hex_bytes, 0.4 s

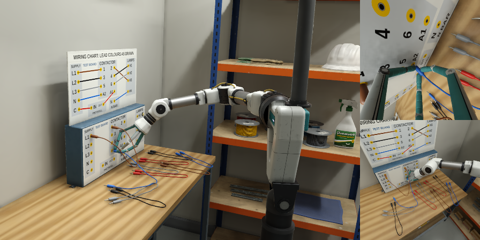R -274 570 1623, -67 73 -16, 70 54 -47, 15, tips 0 -20 199, 10 3 196, -10 3 196. Base. Camera 1525, 1 24 97, 100 -5 0

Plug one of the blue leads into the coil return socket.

7FF7CD810800800800FFF800800800800800800800800800800800800
